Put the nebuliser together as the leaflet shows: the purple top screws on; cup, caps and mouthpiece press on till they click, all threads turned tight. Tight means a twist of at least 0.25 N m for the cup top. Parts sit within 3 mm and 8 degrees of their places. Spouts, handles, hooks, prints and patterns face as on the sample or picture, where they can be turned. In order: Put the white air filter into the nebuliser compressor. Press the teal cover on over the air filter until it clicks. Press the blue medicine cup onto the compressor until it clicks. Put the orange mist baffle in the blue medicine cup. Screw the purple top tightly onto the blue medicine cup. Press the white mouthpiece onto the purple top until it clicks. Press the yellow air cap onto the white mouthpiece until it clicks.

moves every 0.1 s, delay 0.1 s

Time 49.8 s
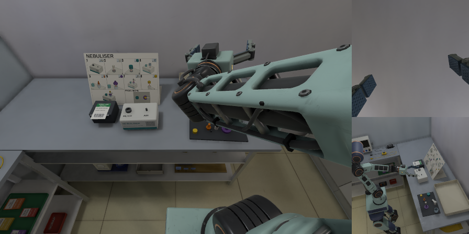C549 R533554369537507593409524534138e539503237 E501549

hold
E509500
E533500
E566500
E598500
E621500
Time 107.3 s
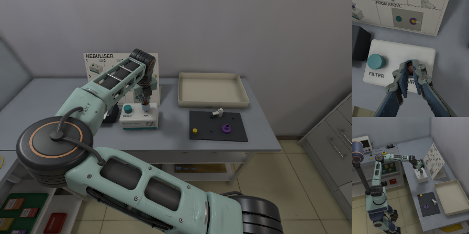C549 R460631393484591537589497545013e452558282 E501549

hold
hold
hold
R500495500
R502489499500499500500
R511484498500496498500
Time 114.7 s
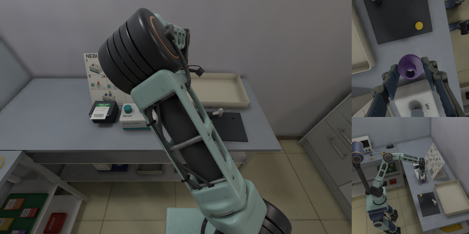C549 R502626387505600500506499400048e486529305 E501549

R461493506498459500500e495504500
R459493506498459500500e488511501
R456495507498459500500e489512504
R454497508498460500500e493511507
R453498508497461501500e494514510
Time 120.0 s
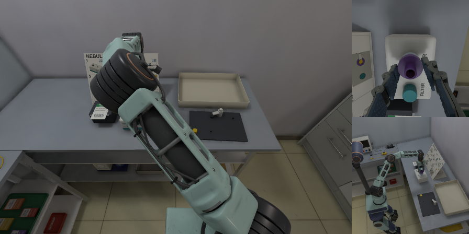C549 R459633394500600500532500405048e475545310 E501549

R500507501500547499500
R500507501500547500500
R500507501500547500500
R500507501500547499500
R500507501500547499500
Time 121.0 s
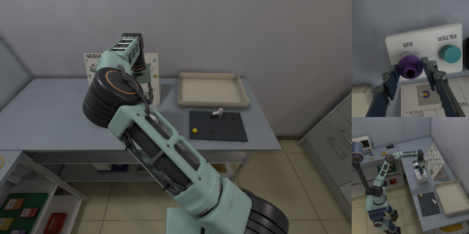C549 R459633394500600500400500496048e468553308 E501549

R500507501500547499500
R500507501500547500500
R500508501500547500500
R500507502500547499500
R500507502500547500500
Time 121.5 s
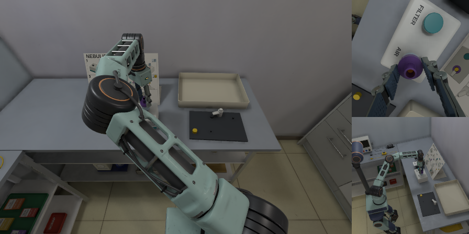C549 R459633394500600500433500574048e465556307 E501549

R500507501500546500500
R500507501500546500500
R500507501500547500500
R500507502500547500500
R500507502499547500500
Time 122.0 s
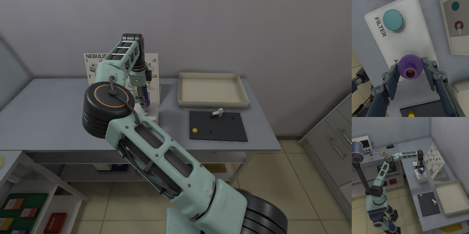C549 R459634394500600500506500600048e464560307 E501549

R500507502500547500500
R500507501500547500500
R500507502500545500500
R500507502500542500500
R500507502500536500500
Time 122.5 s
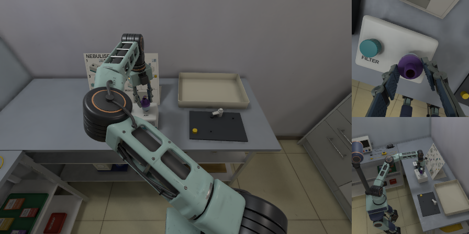C549 R459634394500600500584500554048e462563307 E501549

R499507502500529500500
R499507502500522500500
R500507502500517500500
R500507502500513500500
R500507502500510500500
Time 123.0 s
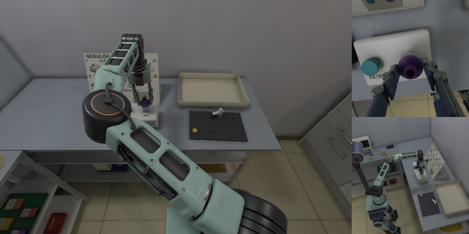C549 R459634394500600500599499513048e461565307 E501549

R500507502500508500500
R500507502500506500500
R500506502500504500500
hold
hold
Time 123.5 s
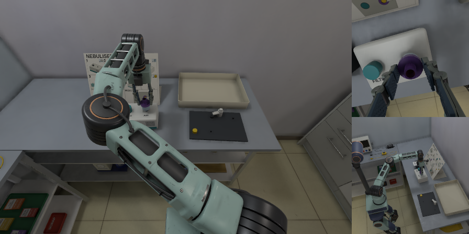C549 R459634394501600500600499504048e461567307 E501549

hold
hold
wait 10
R501501501500501500511e497512502
R500500501e495522502
Re496518501
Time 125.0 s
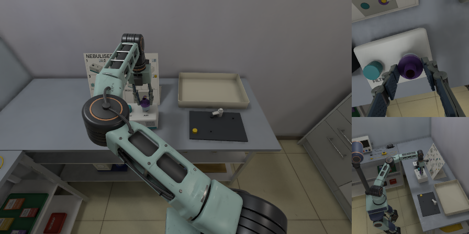C549 R459634394500600500600500504051e460569307 E501549

hold
hold
hold
hold
hold
R500500500500492500500
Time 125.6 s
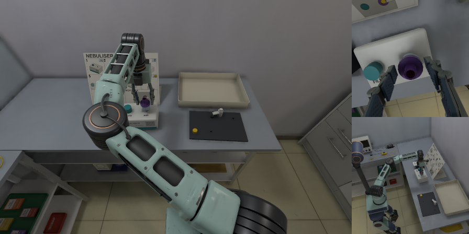C549 R459634394500600500600500503059e459574307 E501549

R500500500500484500500
R500500500500482500500
R500500500500483500500
R500500500500489500500
hold
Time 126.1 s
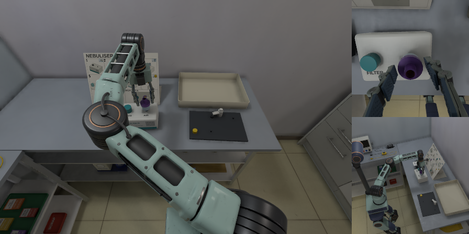C549 R459634394500600500596500528059e459573307 E501549

hold
R500500500500501500460
R500500500500500500460
R500500500500500500460
R500500500500500500460
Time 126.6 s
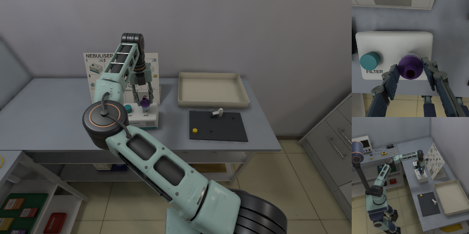C549 R459634394500600500595500531048e459573307 E501549

R500500500500500500490
R500500500500500500490
R500500500500500500490
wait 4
R501502500
R501504500
R500505500500501500500
R500506500500502500500
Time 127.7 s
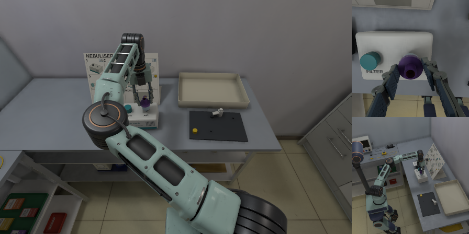C549 R459634394500600500595500531047e459573307 E501549

R500507500500503500500
R500507500499504500500
R500507500499504499500
hold
hold
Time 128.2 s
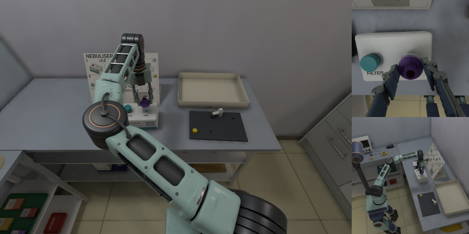C549 R459634394500600500596500527047e459573307 E501549

hold
R501507500499502500500
R501507500499503500500
R500507500500503500500
hold
hold
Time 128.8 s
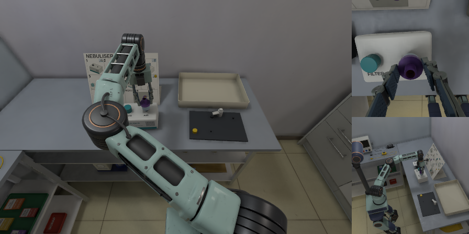C549 R459634394500600501597500525047e459573307 E501549

hold
R500506500499503499500
R500507500499504499500
hold
hold
R500500500500500500518
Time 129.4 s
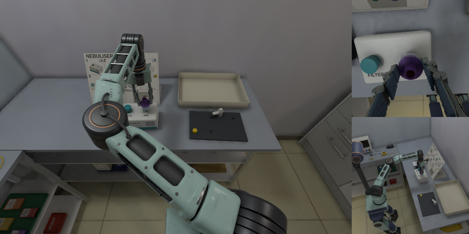C549 R459634394500600500597499523047e459573307 E501549

R500499500500501500500
hold
hold
hold
hold
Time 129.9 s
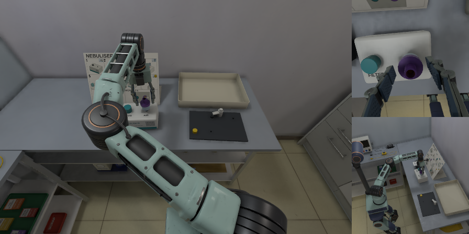C549 R459634394500600501598499522065e459573306 E501549

hold
R500495499
R501488500
R504478500500502500500
R510471501501504499473
R527473502501507499500
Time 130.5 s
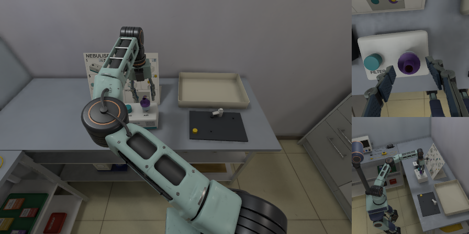C549 R460627394501600501598499520065e460570307 E501549

R546481504502510499500
R558492505502512499500e505497505
R561501505503514498500e505503509
R562508505503515498500e506506511
R561512505503516498500e507508512
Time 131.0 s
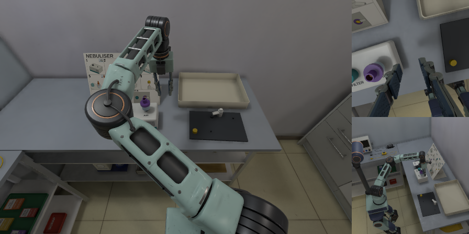C549 R488621396503600505600497498038e463566309 E501549

R562515506504517498500e509510515
R560517505504517498500e510511516
R560519505504516498500e512511517
R559520505504516499500e514511518
R559521505504516499500e517512520
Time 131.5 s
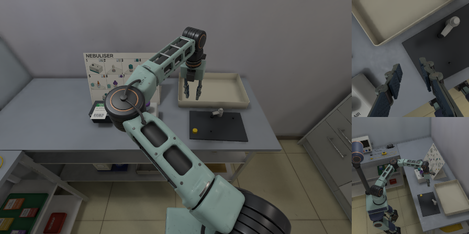C549 R519628399507599510595496469038e469571318 E501549

R558522505505515499500e519513521
R556522505504513499500e521514521
R552522504504511499500
R544521504503509499500
R534518503502506499500
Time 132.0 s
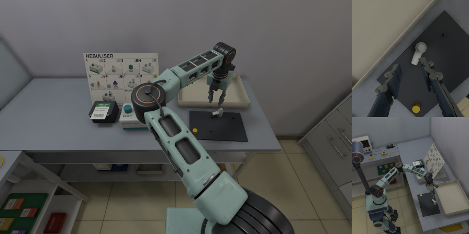C549 R550641402511598515584499445038e480578329 E501549

R521513502502504500500
R512509501
R505504501
R501501501500500499500
hold
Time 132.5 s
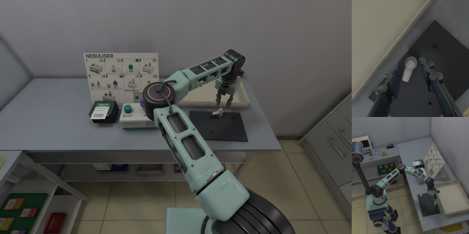C549 R561647403512598516580500439038e487580334 E501549

hold
hold
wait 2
R500504500
R500508501
R501513501e500510501
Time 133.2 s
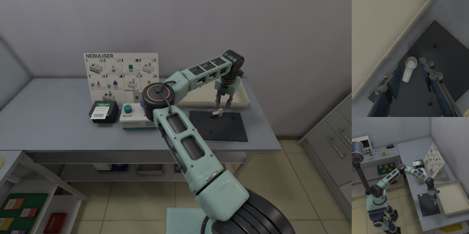C549 R561649403513598516580500439038e486581334 E501549

R501517502
R501515502499500500500
R500509501
R500504500
hold
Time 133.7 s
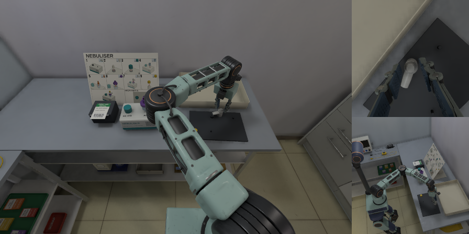C549 R561655403513598515580499439038e487585335 E501549

hold
hold
R500500500500500500462
hold
hold
hold
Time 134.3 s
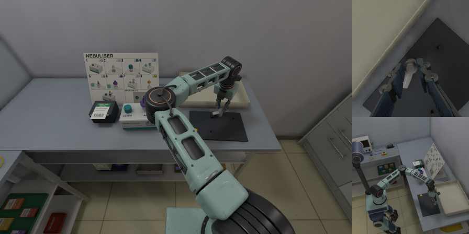C549 R561655403513598515580499439021e487585335 E501549

hold
hold
hold
hold
R500495500
R499488500500499500500
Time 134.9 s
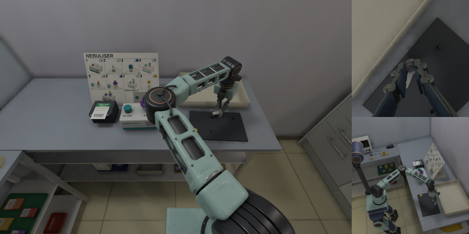C549 R561655403513598515580499439016e487585335 E501549

R495479500499494499500
R488472499498488499500
R474468497496479500500e490483491
R462468495495471500500e486483488
R455472495495466500500
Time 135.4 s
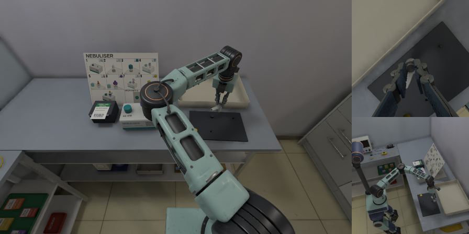C549 R555643403511598515590497456016e484578332 E501549

R454475496495463500500
R456478496495462500500
R457480495496462501500
R458482495497462502500e491485487
R459483496498461502500e492487488
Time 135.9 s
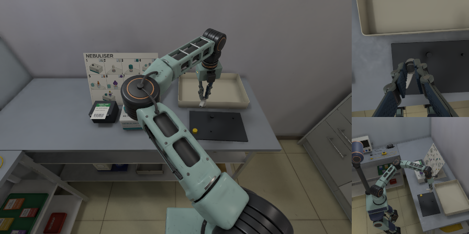C549 R533630400503599511598495517016e476567324 E501549

R459485496499461502500e493486488
R460485496499462502500
R459486496500462502500
R459486496501462503500
R457485495502462504500
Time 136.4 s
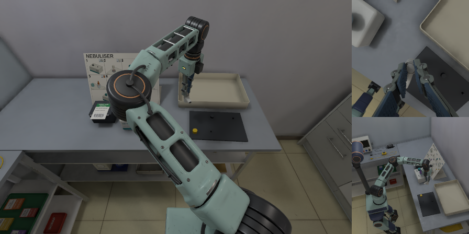C549 R508621398493600506555499583016e472559317 E501549

R456486495502462504500e497489489
R454486496503462504500e496493490
R453487496504462504500e497491490
R450488495505464505500e497490489
R450489494505467505500
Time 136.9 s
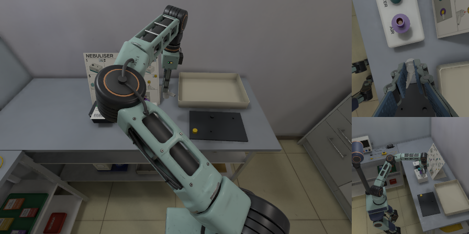C549 R483613395483599502485496599016e471553310 E501549

R455493495504473504500
R464498497503481503500
R476503498502488502500
R488505499501494502500
R496504499
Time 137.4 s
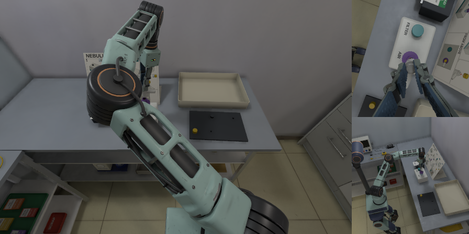C549 R461610393477597499443488582016e469551307 E501549

R500502500
hold
hold
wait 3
R500501499501499499500
R501503498
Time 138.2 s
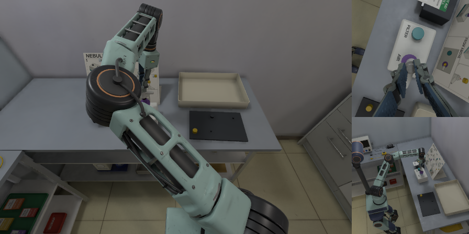C549 R460611392476597499442487581016e469551307 E501549

R502504498
R502504499
R501505499
R500505499
R499504500
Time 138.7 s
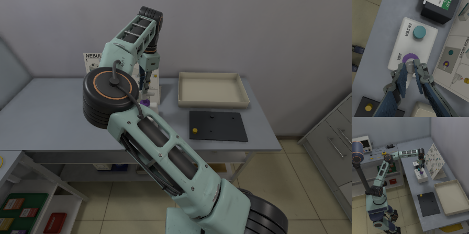C549 R461613392477597499442487580016e467552306 E501549

R500504500
R500503501
R499502502500500499500
R498501503499500498500
R497501504497500498500
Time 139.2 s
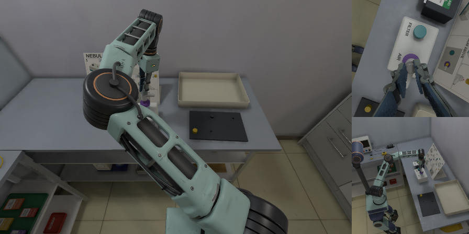C549 R461615392477597499441487580016e467552306 E501549

R497501504496501497500
R497501504496501497500
R498501503497500498500
R499503502497500498500
R500504501
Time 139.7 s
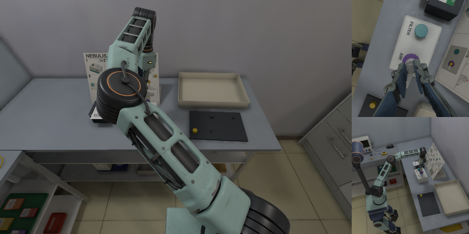C549 R459615394483598492441497581016e470556312 E501549

R500505500
R500505499
R500503500
hold
hold
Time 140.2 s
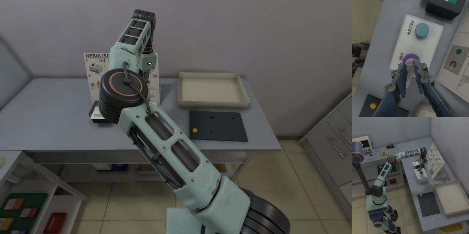C549 R459617394484598491441498581016e470557313 E501549

R500504500
R500506500
R500508500
R500510500
R500511501
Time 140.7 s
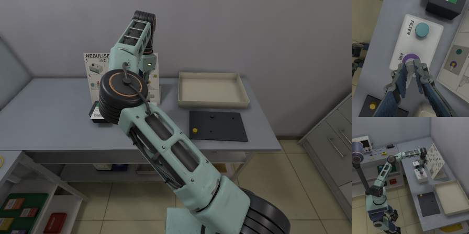C549 R459618394484598491441498581016e470557313 E501549

R500512501
R500515501
R500517501
R500518501
hold
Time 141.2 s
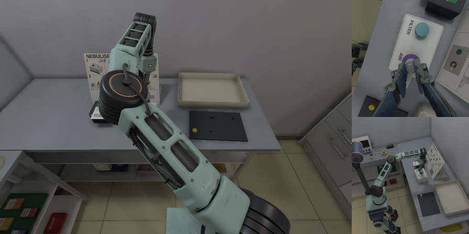C548 R459619394483598491441497581017e470558314 E501549

hold
R500511501
R500506500
R500502500
R500500500
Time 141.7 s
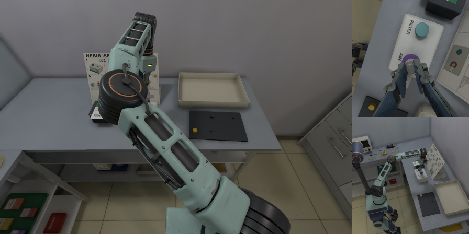C549 R459619394483598491441497581016e470557313 E501549

R500499500
hold
hold
R501499500500500500517
hold
hold
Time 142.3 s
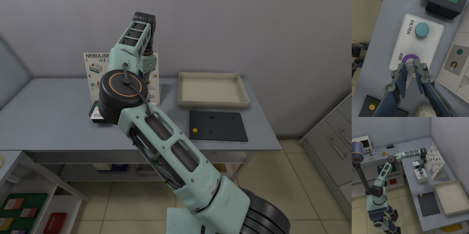C549 R459619394484598491441498581020e470557313 E501549

hold
hold
hold
R499495500
R501489499500502499500
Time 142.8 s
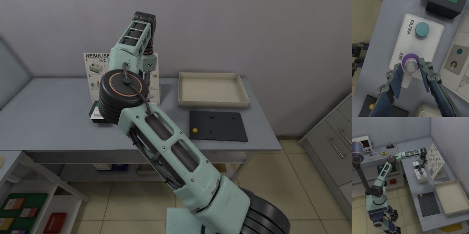C549 R459619394484598491441498581034e470557313 E501549

R510483496500508499500e498494494
R519481492501515498511
R533493486502525497500
R545507482503533497500
R548517481503537498500
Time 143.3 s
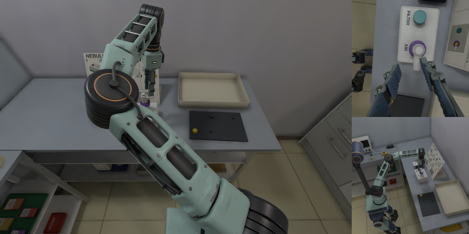C549 R471613389485599498468498595045e467553307 E501549

R546522482503539499500e482509479
R542524484503539499500e483515483
R540525485504540500500e485516486
R538526486504539502500e487516489
R537527487504539504500e489516492
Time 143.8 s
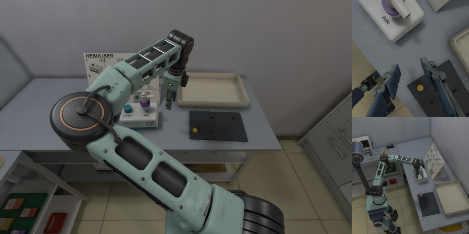C549 R495625380489598515541490591045e458557295 E501549

R538530487505539505500e492517496
R538532487505538506500e493517498
R538535487505536507500e496515503
R537537488506534508500e499516508
R530535491505527507500e500516510
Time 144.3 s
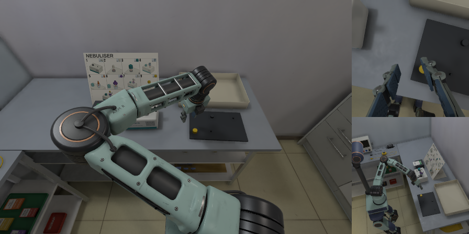C549 R516643373493595532592493539045e454565294 E501549

R522531494503520505500e502513511
R512523498502513503500e501510507
R505514500501506502500e499509504
R501507500500502501500e499505502
R500502500500501500500
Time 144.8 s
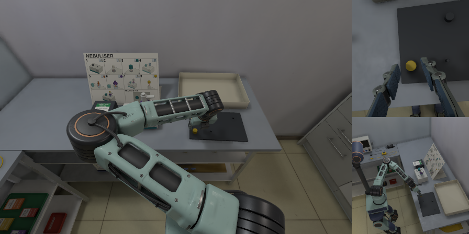C549 R524656371496592538599500512045e455572299 E501549

hold
hold
R499504501
R499508502
R499514503
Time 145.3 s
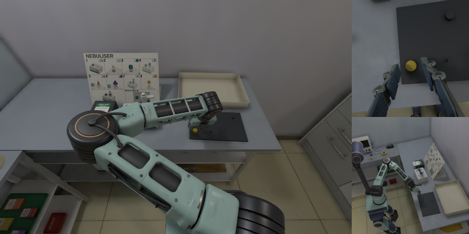C549 R524657371496592538599500511045e455573299 E501549

R498518504499499499500
R498516503e501512504
R499510502e501509503
R500504501
hold
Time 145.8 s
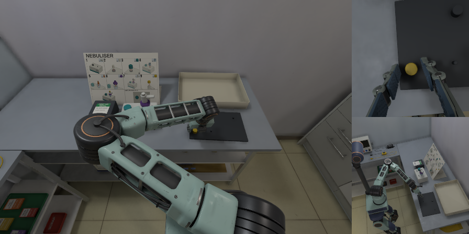C549 R523664373496593537599499512045e455577300 E501549

hold
R500500500500500500460
R500500500500500500460
R500500500500500500460
R500500500500500500462
hold
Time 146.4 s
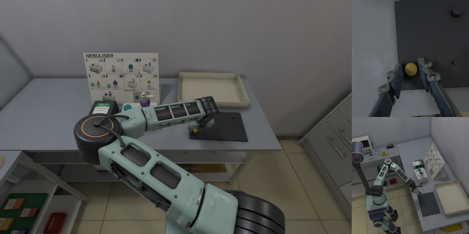C549 R523664373496593538599499512032e455577300 E501549

hold
hold
hold
R500495500
R500487500
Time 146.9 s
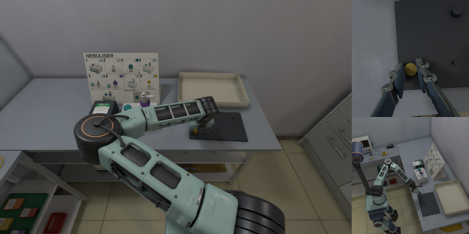C549 R523664373496593538599499512024e455577300 E501549

R498476500500499500500e500486495
R494466502500498500500e500482492
R483456505499496500500e498477485
R473451509499494500500e498474480
R464452512500493500500e497479478
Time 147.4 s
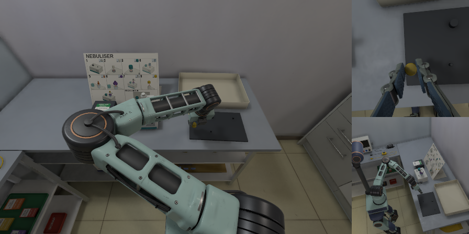C549 R520649374495593537599499516024e454569296 E501549

R457455514500492501500e497483479
R452459516500491501500e498486482
R449463517500491501500e499489486
R447466518501492501500e499491488
R445469518501492501500e500493492
